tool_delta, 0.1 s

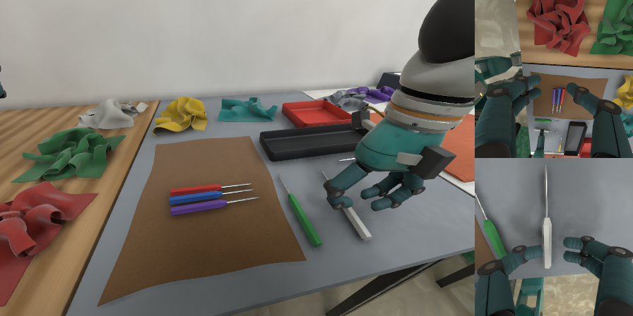R 195 229 171, 0 100 -1, 99 0 14, 28, tips 0 -24 129, 12 21 130, -12 21 131. L -222 38 134, 0 100 -1, -21 1 98, 39, tips 0 29 145, 12 -28 146, -12 -28 146. Base. Head -12 38. Camera 248, 0 61 79, 100 0 0

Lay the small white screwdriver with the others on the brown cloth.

R500496500500500501497t500500499i500499500m500499500 L500500500500500500501t500500500i500500500m500500500 B500500500
